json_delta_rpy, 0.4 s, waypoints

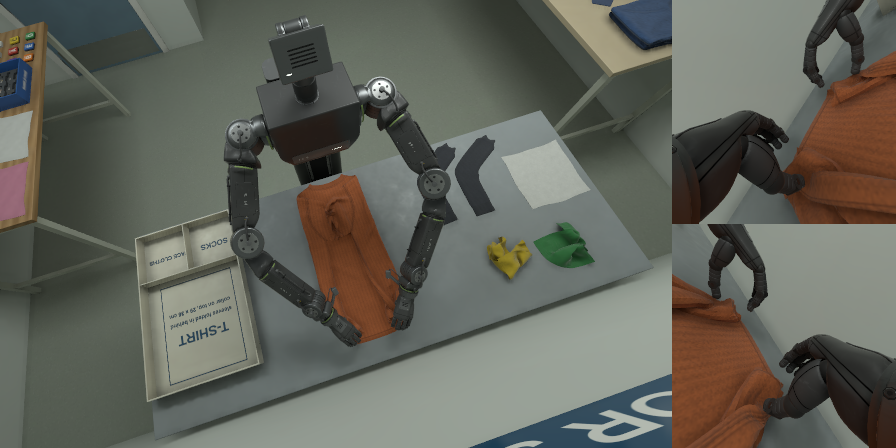R 675 -86 47, 24 16 -96, 80 52 29, 45, tips 13 10 104, 17 68 105, 3 68 106, -11 69 102, -24 70 91. L 678 78 47, 25 -16 -96, -80 52 -29, 46, tips 13 -10 104, 18 -69 105, 3 -68 105, -11 -68 102, -23 -70 92. Base. Camera 700 -72 1187, -35 5 -93, 30 95 -7

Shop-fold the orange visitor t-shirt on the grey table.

{"right": {"position": {"x": -5.1, "y": -14.3, "z": 38.1}, "rotation": {"roll": -2.2, "pitch": 3.9, "yaw": -11.8}, "thumb": {"thumb_x": 0.0, "thumb_y": -0.5, "thumb_z": 0.1}, "index": {"index_x": 0.0, "index_y": -0.2, "index_z": 0.0}, "middle": {"middle_x": 0.0, "middle_y": -0.1, "middle_z": 0.0}, "ring": {"ring_x": 0.0, "ring_y": 0.2, "ring_z": 0.0}, "little": {"little_x": 0.1, "little_y": 0.1, "little_z": 0.0}}, "left": {"position": {"x": -6.1, "y": 14.9, "z": 38.1}, "rotation": {"roll": 2.9, "pitch": 4.3, "yaw": 11.6}, "grip": 0.56, "thumb": {"thumb_x": 0.1, "thumb_y": 0.3, "thumb_z": 0.1}, "index": {"index_x": 0.0, "index_y": 0.2, "index_z": 0.0}, "middle": {"middle_x": 0.0, "middle_y": 0.1, "middle_z": 0.0}, "ring": {"ring_x": 0.2, "ring_y": 0.2, "ring_z": -0.3}, "little": {"little_x": 0.1, "little_y": -0.2, "little_z": 0.0}}, "base": {"forward": -0.2, "left": 0.0, "turn_left": 0.0}}
